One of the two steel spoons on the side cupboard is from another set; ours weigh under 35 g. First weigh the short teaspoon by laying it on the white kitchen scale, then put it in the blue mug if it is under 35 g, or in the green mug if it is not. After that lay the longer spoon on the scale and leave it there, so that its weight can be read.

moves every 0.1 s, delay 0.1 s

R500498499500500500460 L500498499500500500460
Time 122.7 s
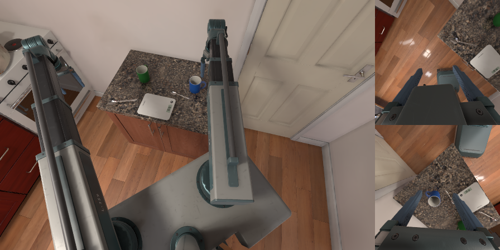C562 R527674418500600501414500449080e528611393 L357674390499600500586501551080e371611368

R496498501500498500460 L505498503500495500460
R489498503500494500460 L513498509500488499460
R482498507499490500500 L521498516501481499500
R476498510499487500460 L527498521501475500469
R474498511500485500500 L531498524500472500500
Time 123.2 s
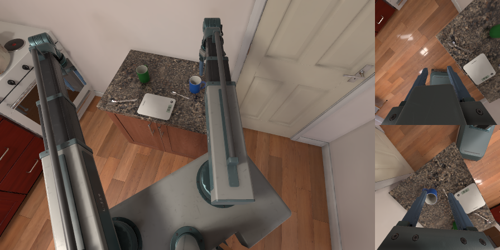C562 R521674421500600500420500440049e524611395 L363674395500600500573500568043e374611372

R473498510501485500500 L531498524500471500500
R473498510500485501500 L531498524500471500500
R472498511500484501500 L531498524500471500500
R472498512500484500500 L531498525500471499500
R472498511500485500500 L531498525500471499500
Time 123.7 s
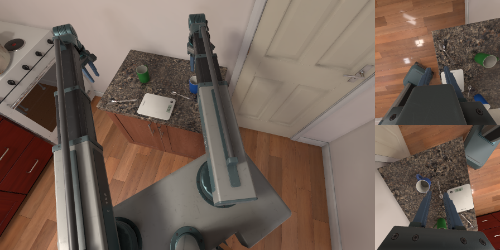C562 R506674427500600500441500419030e512611402 L380674409500600500527500596034e389611385

R474498510500486500500 L529498523500472500500
R477498509501487501500 L527498520500475500500
R481498507501489501500 L521498516500480500500
R486498504500492500500 L515498511501485500500
R492498502500496500500 L509498506501491500500
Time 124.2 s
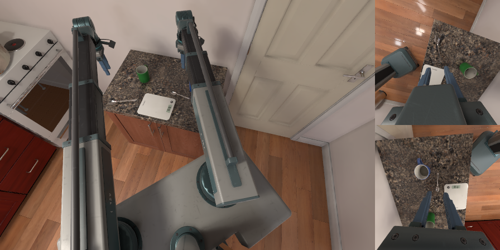C562 R494674433500600500462500407030e500611408 L394674421500600500483500598034e402611396

R497498500
hold
R500498499500500500500
hold
hold
hold
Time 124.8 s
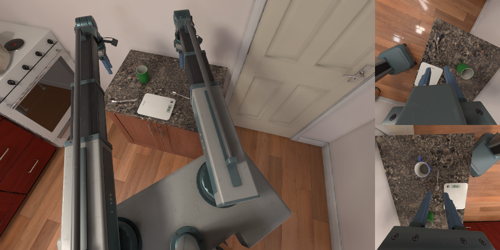C562 R492674433500600500464500407030e498611409 L395674422500600500478500597034e404611398

R500501498 L500501499
R500505498e500507500 L500505499e499507501
R500510499e500512501 L500510499e499512501
R500514499e500516501 L500514498e499516501
R500518499e500519501 L500518498e499519501
R500522499e500521500 L500522499e499521501
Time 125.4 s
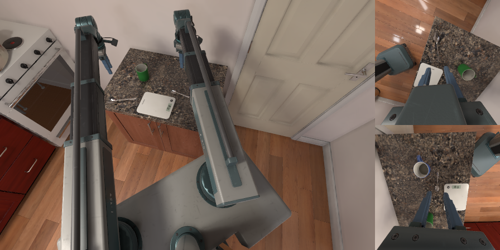C562 R492674433500600500464500407030e499611409 L395674422500600500478500597034e404611398

R500526499e500522500 L500526499e499522502
R500527498e500522500 L500527499e499522501
R500527498e500522500 L500527498e499522501
R500526499e500522501 L500526498e499522501
R500527499e500522501 L500527499e499522502
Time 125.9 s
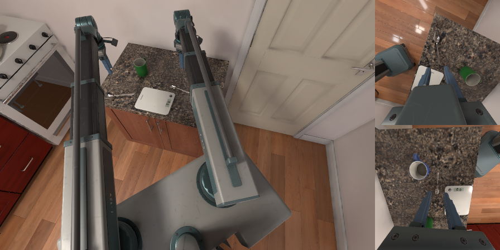C562 R493674433500600500464500407030e499612409 L395674422500600500478500597034e404612398

R500527499e500522501 L500527499e499522502
R500527499e500522500 L500527499e499522502
R500527499e500522501 L500527499e499522501
R500527498e500522500 L500527499e499522502
R500527498e500522500 L500526499e499522501
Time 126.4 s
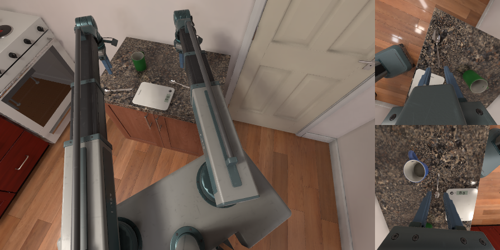C562 R493674433500600500464500407030e499611409 L395674422500600500478500597034e404611398

R500526499e500522501 L500526499e499522501
R500526499e499522501 L500526499e499522501
R500527499e500522501 L500527499e499522501
R500526499e500522501 L500526498e499522501
R500526499e500522501 L500526498e499522501
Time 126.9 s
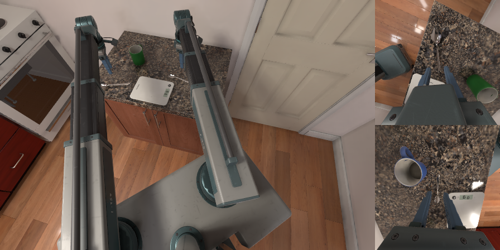C562 R493674433500600500464500407030e499611409 L395674422500600500478500597034e404611398

R500526499e500522501 L500526499e499522501
R500527499e499522500 L500527499e499522502
R500526499e499522500 L500526499e499522502
R500526499e499522500 L500526499e499522501
R500525499e500522500 L500525499e499522502
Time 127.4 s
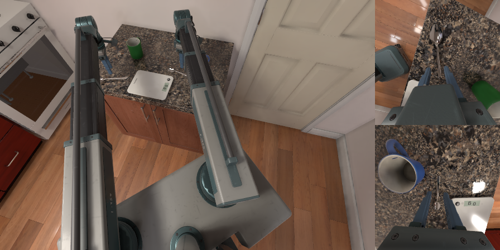C562 R493674433500600500464500407030e499612409 L395674422500600500478500597034e404612398

R500522499e500522500 L500522499e499522501
R500518499e500520500 L500518499e499520501
R500511499e499513500 L500511499e499513501
R500504498e499506500 L500504499e499506501
hold
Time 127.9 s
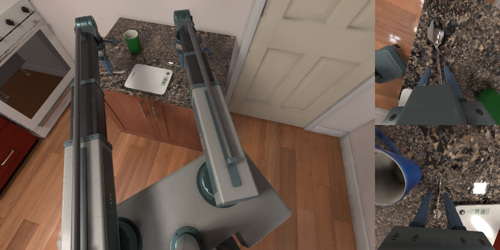C562 R493674433500600500464500407030e499611409 L395674422500600500478500597034e404611398

hold
L500497499
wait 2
R500499499 L500499499
R500505499e499507501 L500505499e499507501
R500511499e499513501 L500511499e499513501
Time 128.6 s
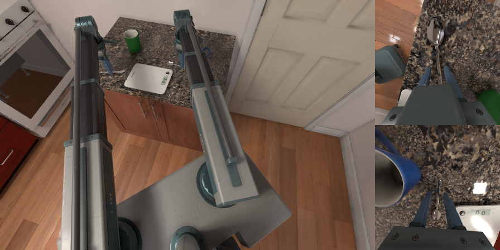C562 R493674433500600500464500407030e499611409 L395674422500600500478500597034e404611398

R500513500e499515501 L500513499e499515501
R500508500e500510501 L500508499e499510501
hold
hold
R500497498500500500470 L500497499500500500466
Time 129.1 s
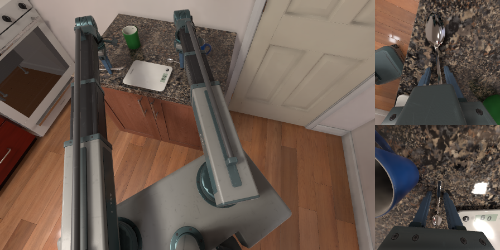C562 R493674433500600500464500407030e499611409 L395674422500600500478500597034e404611398

hold
hold
hold
hold
hold
hold
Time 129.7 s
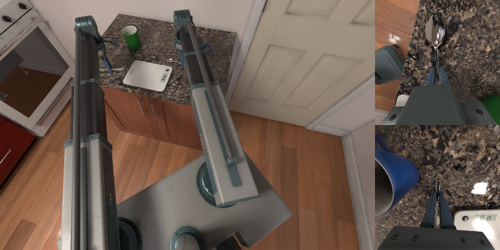C562 R493674433500600500464500407007e499611409 L395674422500600500478500597009e404611398

hold
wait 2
R500496499 L500496499
R500489499e499491500 L500489499e499491501
R500480499e499483500 L500480499e499483501
R500473499e499478501 L500473498e499478501
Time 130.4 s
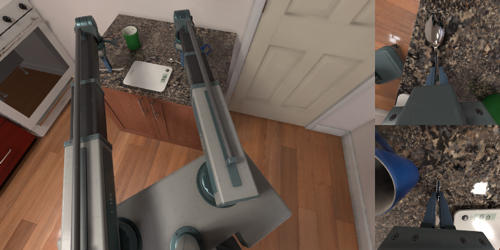C562 R493674433500600500464500407007e499611409 L396674422500600500478500597009e404611398

R500469499e500477501 L500469498e499477501
R500470499e500478500 L500469499e499478501
R500469499e500478500 L500469500e499478502
R500470499e500478500 L500470499e499478502
R500473499e500478500 L500473499e499478501
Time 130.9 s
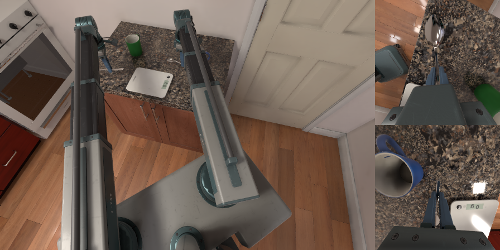C562 R493674433500600500464500407007e499611409 L396674422500600500478500597009e403611398

R500480499e500482500 L500480499e499482501
L500489499
hold
hold
hold
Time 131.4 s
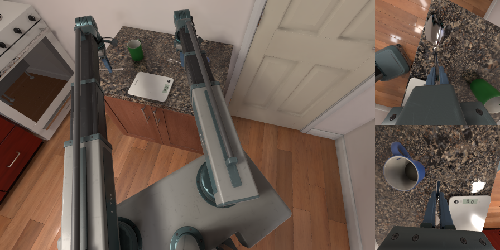C562 R493674433500600500464500407007e499611409 L396674422500600500478500597009e404611398

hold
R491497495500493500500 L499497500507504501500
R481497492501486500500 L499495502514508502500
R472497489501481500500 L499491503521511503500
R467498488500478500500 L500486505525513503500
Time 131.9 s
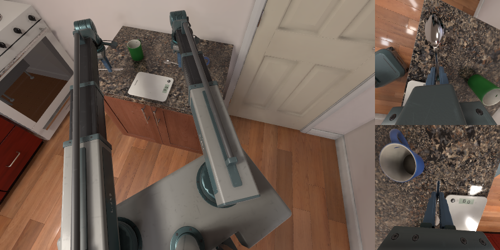C562 R487674431500600500477501403007e495611408 L395674423498599514486486598009e404611392

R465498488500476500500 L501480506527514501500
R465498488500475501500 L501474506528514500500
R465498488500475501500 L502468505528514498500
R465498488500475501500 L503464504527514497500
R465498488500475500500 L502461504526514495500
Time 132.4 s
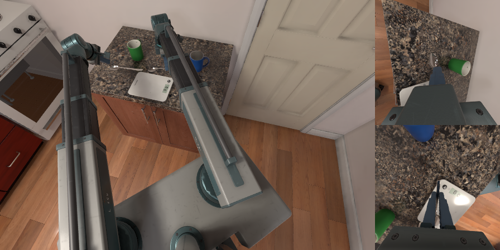C562 R468674425500600500523500403007e480611402 L396662427508580560510440579000e402611368

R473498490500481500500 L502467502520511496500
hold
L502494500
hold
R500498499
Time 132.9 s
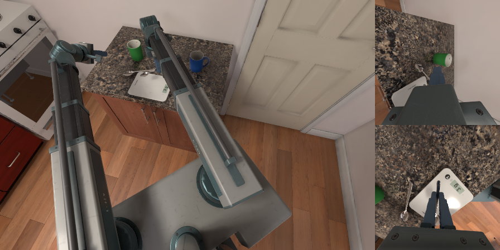C562 R460674422500600500544500410007e470611399 L397652428519564574516423562000e396611358

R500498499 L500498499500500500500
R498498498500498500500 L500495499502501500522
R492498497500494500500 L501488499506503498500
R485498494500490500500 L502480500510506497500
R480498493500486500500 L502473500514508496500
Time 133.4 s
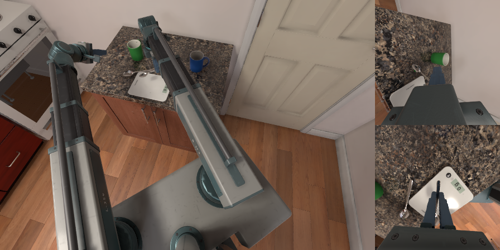C562 R457674421500600500549500413007e469611399 L397649428523559577516420557000e395611357

R480498493500485500500 L502471500514508495500
R484498494500488500500 L503476500511506496500
R490498496500493501500 L502484500507504497500
L501491499
hold
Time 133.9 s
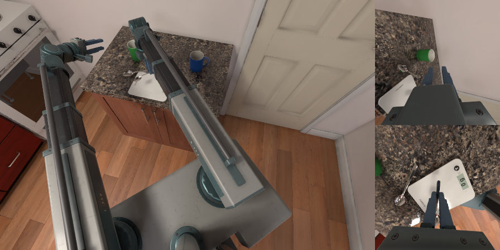C562 R449674419500600500565500424007e462611397 L398638428535543584516409539022e389611354

R500498499500500500500
hold
hold
R501498499
L501498498
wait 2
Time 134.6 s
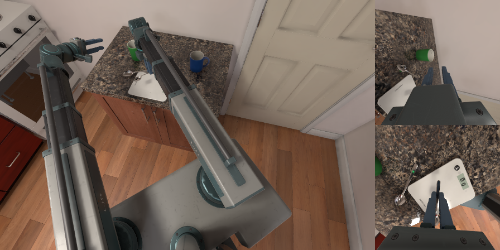C562 R449674419500600500565500424007e461611397 L398638428535542584516409539022e389611354

hold
R500500499 L501499499
R500505499e499507501 L501504499e500507500
R500513499e499515501 L501513499e500515501
R500521499e499520501 L500521499e500520501
R500526499e499522501 L500525499e500522502
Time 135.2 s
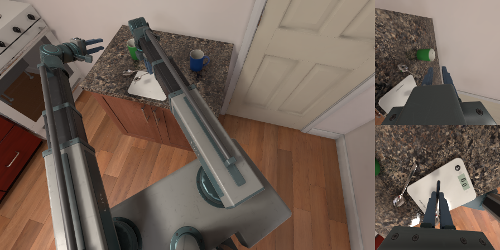C562 R449674419500600500565500424007e461611397 L398638428535542584516409539022e389611354

R501526499e499522501 L500525499e500522502
R501525499e499522501 L501523499e500522501
R501520500e499522501 L501516499e499522499
R500511500e499513502 L500508499e499513499
hold
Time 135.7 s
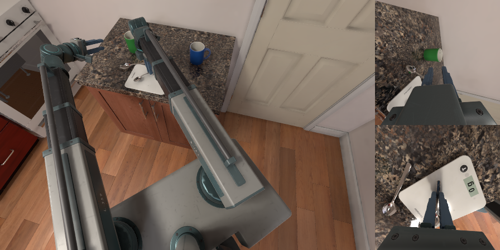C562 R449674419500600500565500424007e461611397 L399638428535542584516409539022e389611354

hold
hold
hold
R501498499500500500523
hold
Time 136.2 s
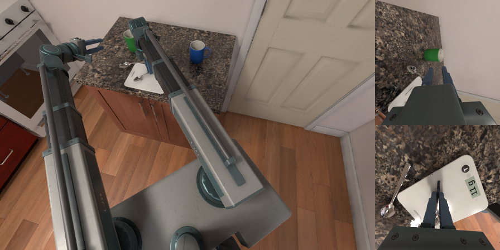C562 R449674419500600500565500424007e461611397 L398638428535542584516409539022e389611354

hold
R500498499
hold
hold
hold
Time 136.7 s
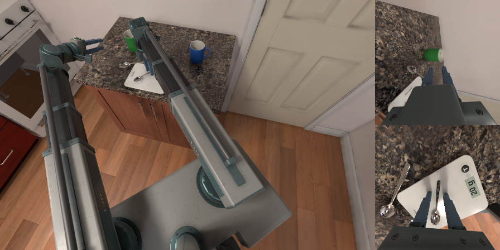C562 R449674419500600500565500424030e461611397 L398638428535542584516409539022e389611354

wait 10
R500498499500500500470
hold
hold
hold
hold
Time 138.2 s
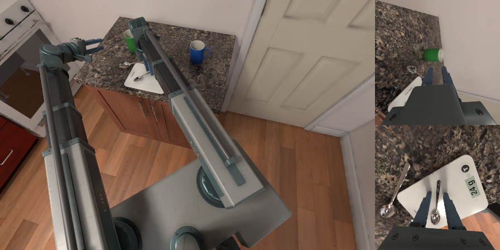C562 R449674419500600500565500424025e461611397 L398638428535542584516409539022e389611354

hold
hold
hold
hold
R501498500505500504500
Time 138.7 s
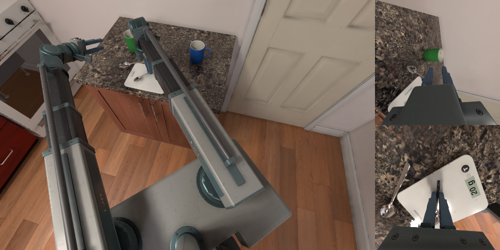C562 R449674419500600500565500424007e461611397 L398638428535542584516409539022e389611354

R502497500511500509500
R506492501518499513500
R511485504523498516500
R517478508526498517500
R523471512527499514500
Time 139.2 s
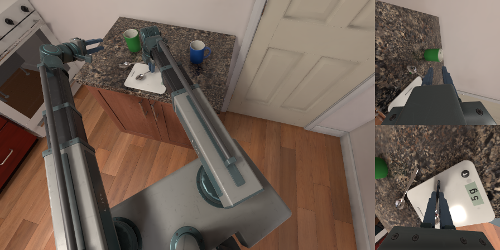C562 R452670420479594528563535431007e474611383 L398638428535542584516409539022e389611354

R529466516529499510500
R534463518529499504500
R537462520529501498500
R538461521529503492500
R538462520527505487500
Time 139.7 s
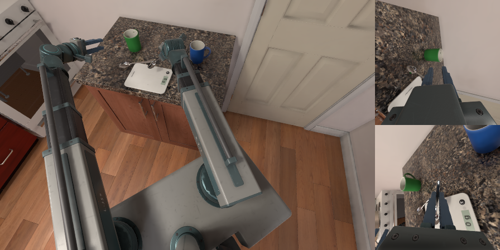C562 R467654429469568566559568457007e495611364 L398638428535542584516409539022e388611354

R536465519524506483500
R534469518520507481500
R533472517516509480500
R533474517513510478500
R534476518510511476500
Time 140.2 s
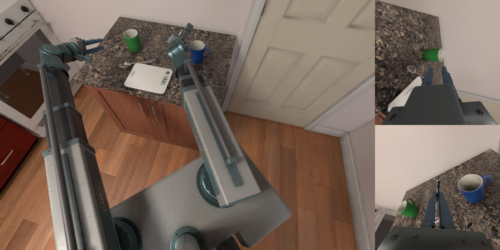C562 R488636440498539592578558477007e498611359 L398638428535542584516409539022e389611354

R537479519506512473500
R539481520503514471500
R537484518499514473500
R533488516496513476500
R526492512495511482500
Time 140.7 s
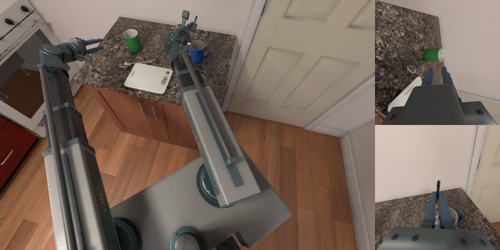C562 R507628451535526590590517460007e494611370 L398638428535542584516409539022e389611354

R518496508495508488500
R510498504497504493500
hold
hold
hold
R500501499e499503500 L500501499e500503500
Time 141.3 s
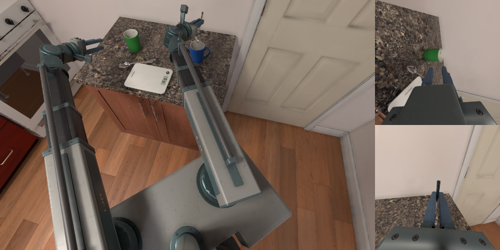C562 R514627455547524585587500451007e493611379 L398638428535542584516409539022e389611354

R500508499e499510500 L501507499e500510500
R500516499e499517501 L501515499e500517500
R500522499e499521501 L500522499e500521501
R500527499e500522501 L500527499e500522502
R500526499e500522501 L500525499e500522502
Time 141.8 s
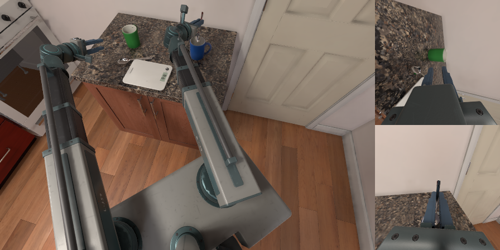C562 R514627455547525585587500451007e493610379 L398638428535543583516410540022e389610354

R501524499e500522501 L500523499e500522501
R501523499e500522501 L500523499e500522501
R500523499e499522501 L500523499e500522501
R500522499e499522501 L501522499e500522501
R500520498e499522500 L500520499e500522500
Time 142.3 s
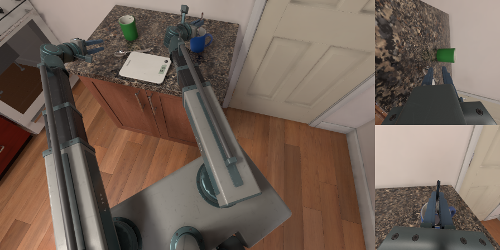C562 R514628455547525584587500451007e493610379 L398639428535544583517410540022e389610354

R500515498e499520500 L500514499e499520499
R500507499e499511500 L500506499e499511499
hold
hold
L500498499500500500500
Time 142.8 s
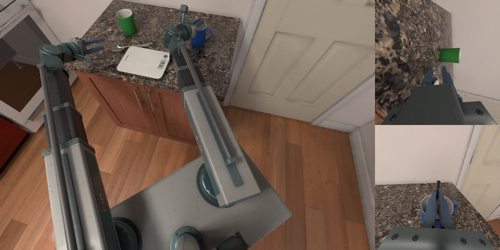C562 R514627455547524585587500451007e493611379 L398638428535542584516409539022e389611354

hold
R500498499500500500511
hold
hold
hold
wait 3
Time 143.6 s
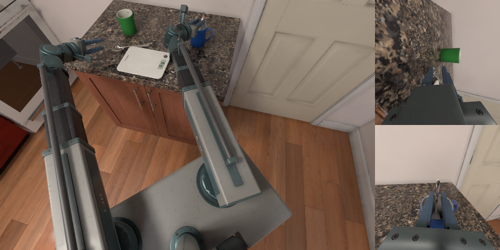C562 R514627455547524585587500451018e493611379 L398638428535542584516409539022e389611354

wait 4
R501498498
hold
hold
hold
R500497499 L500497499
R500492499e499494501 L500492499e500494500
R500485499e499487501 L500485499e500487500
R500477499e499481501 L501478499e500481500
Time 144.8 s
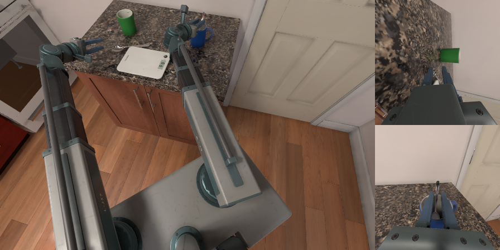C562 R514626455547524585587500451018e493611378 L398638428535542584516409539022e389611354

R500472499e499478500 L501473499e500478499
R500468499e499478500 L500468499e499478498
R500470499e499478500 L500470499e499478499
R500472499e499478501 L500473499e500478500
R500474499e499478501 L500474499e500478500
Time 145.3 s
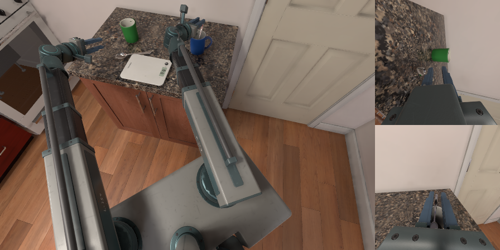C562 R514625455548522585587500451018e493611378 L398637428535540584515408537022e388611354

R500475499e499478501 L500474499e500478500
R500474499e499478501 L500474499e500478500
R501474499e499478501 L501475499e500478501
R501478499e500478501 L501478499e501478501
R500485499e500484502 L500485499e500484502
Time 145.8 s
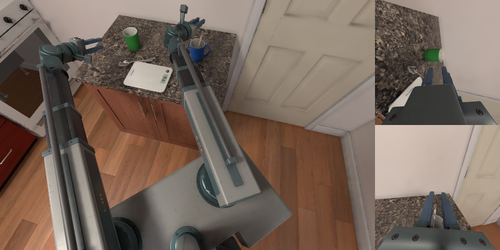C562 R514626455548522585587500451018e492610378 L398637428535541584516409538022e389610354

hold
hold
hold
hold
R492508498496503503504
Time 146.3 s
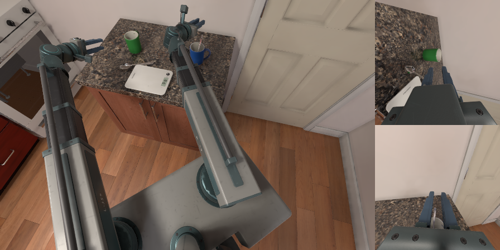C562 R514627455547524585587500451018e493611378 L398638428535542584516409539022e389611354

R482520497491507506500
R472530496487509509500
R467536494485511511500
R463539492483512513500
R461539492483513514500
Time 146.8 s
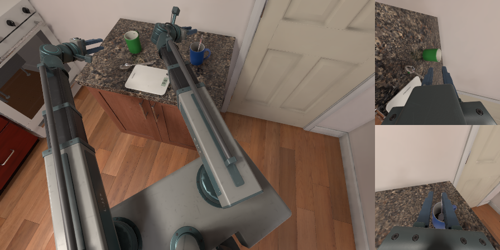C562 R505637454553540575582501442022e480611385 L398638428535542584516409539022e389611354

R459538492484513515500
R458536492484513516500
R457534492485513518500
R456531492486514519500
R455528492486514519500 L501498499
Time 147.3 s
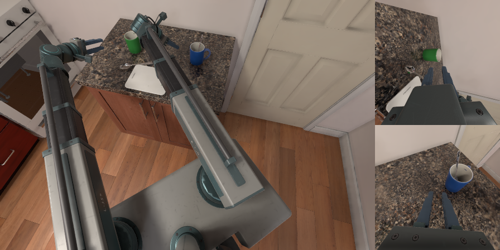C562 R483657450551573545566500424022e462611402 L398638428535542584516409539022e389611354

R453524492487513520500
R452520493488514522500
R452515493489514522500
R455510494491513521500
R460506494493511519500
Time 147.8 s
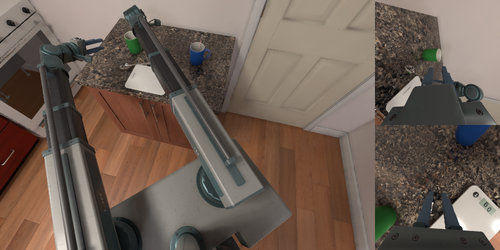C562 R455672445523597510541500409022e453611417 L398638428535542584516409539022e389611354

R469502496495509515500
R479499497497506511500
R489498498499503506500
hold
R500498499500500500500
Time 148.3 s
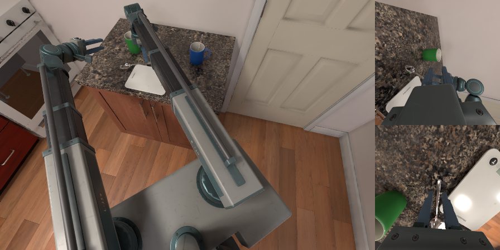C562 R440674443500600500527500404022e452611421 L398638428535542584516409539022e389611354

hold
hold
R501503500e500505501 L500503499e499505501
R501511500e500513501 L500511499e500513501
R500516500e500518501 L500516499e500518501
R500515499e500517501 L500515499e500517501
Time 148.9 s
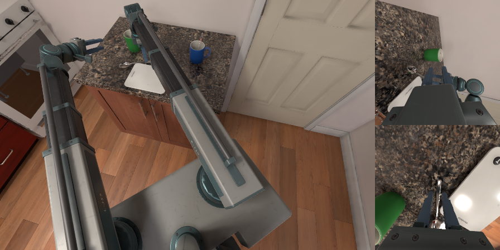C562 R440674444500600500527500404022e452610422 L398638428535542584516409539022e389610354

R500509499e500511500 L500509499e500511501
hold
hold
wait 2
R501497499500500500478
hold
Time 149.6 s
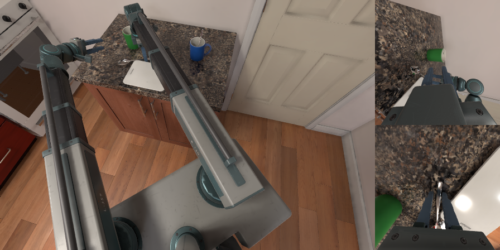C562 R440674444500600500527500404022e452611422 L398638428535542584516409539022e389611354

hold
hold
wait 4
R500497499 L501497499
R500492499e500494500 L501492499e500494501
R500483499e500486500 L501484499e500486501
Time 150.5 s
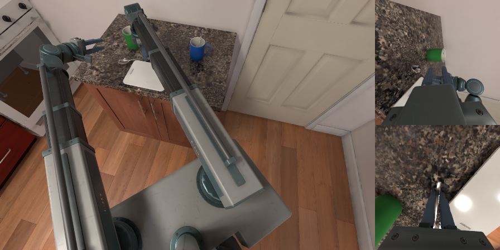C562 R440674443500600500527500404010e452611422 L398638428535542584516409539022e389611354

R500476499e500480500 L500476499e500480501
R500474499e500477501 L500474499e499477501
R500477499e500479501 L500477499e500479501
R500484499e500486501 L500485499e500486501
hold
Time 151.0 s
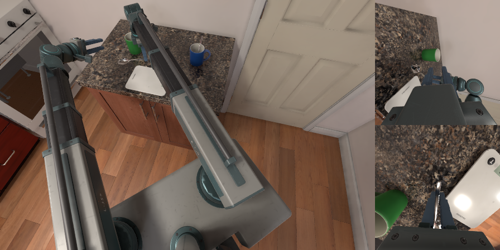C562 R440674443500600500527500404010e452611422 L398638428535542584516409539022e389611354

hold
hold
L501498499
hold
R503498496500499500500
R508498488500497501500
